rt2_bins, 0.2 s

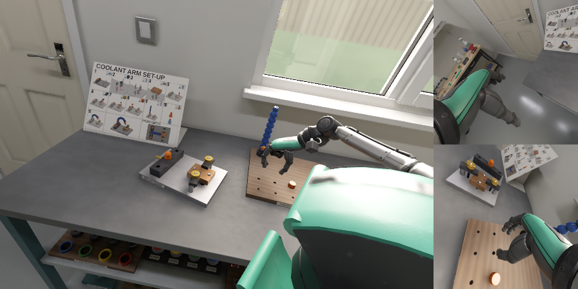R 248 -654 89, 0 -1 -100, 100 2 0, 44, tips 15 17 124, 24 76 126, 6 77 125, -10 41 66, -21 39 59. L 555 -38 488, 0 0 -100, -100 0 0, 96, tips 15 12 123, 21 -106 124, 4 -106 125, -13 -107 122, -28 -104 102. Base. Head -53 26. Camera 135 -74 488, 45 -72 -53, -79 -60 14

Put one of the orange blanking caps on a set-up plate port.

0 110 118 125 129 130 158 138 128 128 128 128 128 128 128 128 128 128 128 128 128 128 128 128 128 128 128 128 128 0 128 128 128 128 128 128 128 128 128 128 128 128 128 128 128 128 128 128 128 128
